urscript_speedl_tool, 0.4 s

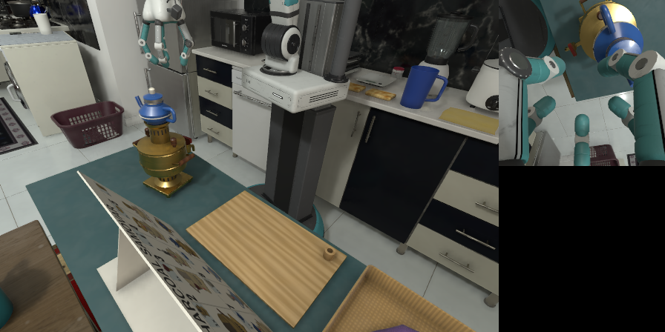R -209 178 753, 1 100 -1, -92 1 38, 63, tips 0 -40 146, 37 -12 146, 23 32 146, -23 32 146, -37 -12 146. Base. Camera 1341, 2 57 82, 100 -3 0

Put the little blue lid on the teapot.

speedl(in_tool([-0.066, -0.031, 0.002, 0.00, 0.00, 0.00]), a=5)
rq_move(152)
set_thumb([0.000, 0.000, 0.000])
set_index([0.000, 0.000, 0.000])
set_middle([0.000, 0.000, 0.000])
set_ring([0.000, 0.000, 0.000])
set_little([0.000, 0.000, 0.000])
set_base([0.000, 0.000, 0.000])
